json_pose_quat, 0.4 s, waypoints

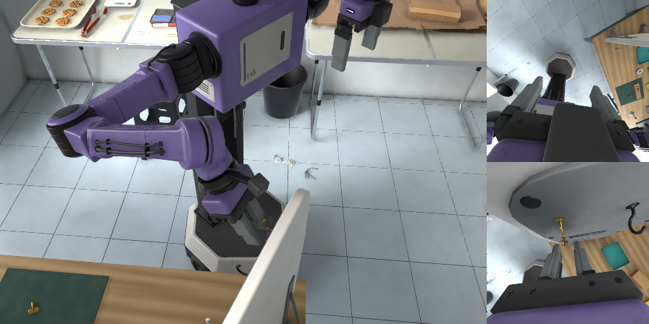R 499 -423 440, 48 15 -87, 31 -95 1, 26. L 420 -62 607, 0 0 -100, 0 -100 0, 94. Camera 767 -715 1077, -47 46 -75, 70 71 -1
{"right": {"position": [0.499, -0.423, 0.440], "rotation": [0.037, -0.954, -0.151, -0.256], "gripper": 0.026}, "left": {"position": [0.420, -0.062, 0.607], "rotation": [0.000, -1.000, 0.000, 0.000], "gripper": 0.094}}

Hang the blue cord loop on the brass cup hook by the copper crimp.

{"right": {"position": [0.482, -0.427, 0.443]}}
